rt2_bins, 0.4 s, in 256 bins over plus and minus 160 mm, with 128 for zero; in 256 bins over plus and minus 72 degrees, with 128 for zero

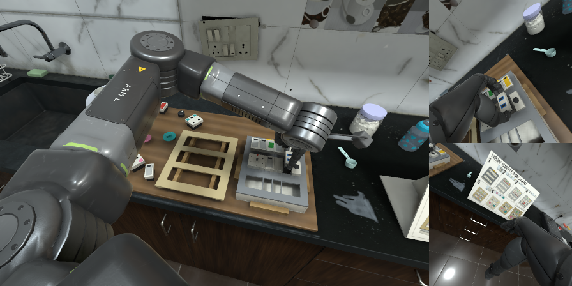R 308 -465 225, 0 0 -100, 97 24 0, 96, tips 15 -12 123, 21 106 124, 4 106 125, -13 107 122, -28 104 102. L 490 120 101, 0 1 -100, -91 -41 0, 42, tips 15 -17 124, 24 -75 125, 6 -75 125, -10 -43 56, -22 -42 51. Base. Head 38 44. Camera 69 48 543, 54 44 -71, 61 -79 -2

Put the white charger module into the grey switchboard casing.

0 128 128 128 128 128 128 0 128 128 128 128 128 128 128 128 128 128 128 128 128 128 128 127 128 122 128 128 129 183 129 123 126 128 131 127 128 130 127 128 128 128 128 128 128 128 128 128 128 128
